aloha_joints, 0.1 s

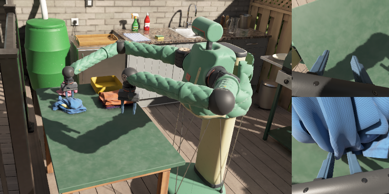R joints 87 58 -99 83 -90 78 -65, 858 -506 835, 0 1 -100, 100 0 0, 29. L joints 111 49 -104 117 -78 86 -54, 677 189 1063, 1 0 -100, 87 -50 0, 51. Torso joints 627. Base. Camera 1232 1521 1856, -40 -81 -44, -91 41 7
[1.939, 0.863, -1.815, 2.050, -1.356, 1.493, -0.940, 0.47, 1.517, 1.005, -1.729, 1.441, -1.574, 1.354, -1.135, 0.26, 0.627, 0.000, 0.000, 0.000]

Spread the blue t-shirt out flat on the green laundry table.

[1.939, 0.864, -1.815, 2.050, -1.356, 1.493, -0.940, 0.47, 1.516, 1.003, -1.728, 1.440, -1.573, 1.355, -1.134, 0.20, 0.627, 0.000, 0.000, 0.000]
